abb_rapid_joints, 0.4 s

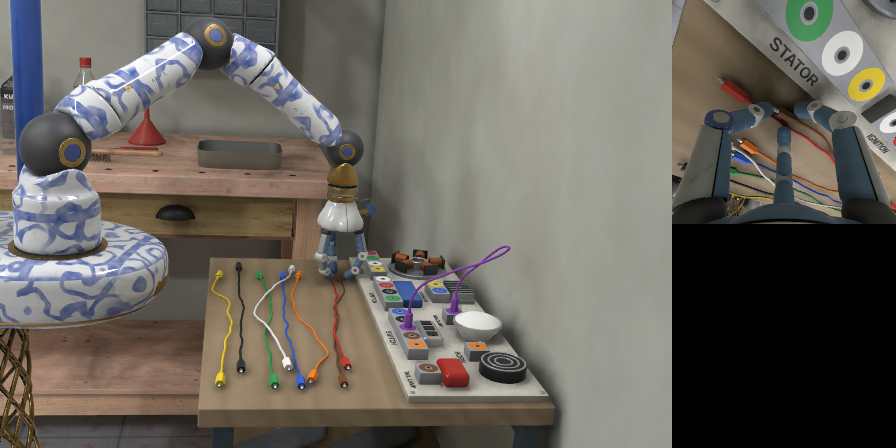R joints -54 55 -30 84 33 50 79, 502 307 18, 0 -1 -100, 42 -91 1, 29, tips 0 -23 147, 19 11 147, -19 11 147. Torso joints 529. Base. Camera 665 -1264 562, -10 96 -27, 99 13 6
MoveAbsJ [-54.4,55.3,-30.4,83.9,32.5,49.9,78.6], vmax, fine, tool0;
g_MoveTo 29.1;
Set_thumb [0.0,-23.4,146.6];
Set_index [19.1,11.1,147.0];
Set_middle [-19.1,11.2,146.7];
Set_torso [529.1];
Set_base [0.0,0.0,0.0];

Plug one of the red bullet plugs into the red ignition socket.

MoveAbsJ [-54.6,54.6,-30.7,84.0,32.2,50.5,78.8], vmax, fine, tool0;
g_MoveTo 26.9;
Set_thumb [0.0,-20.7,146.6];
Set_index [17.9,10.2,147.0];
Set_middle [-17.6,10.1,146.8];
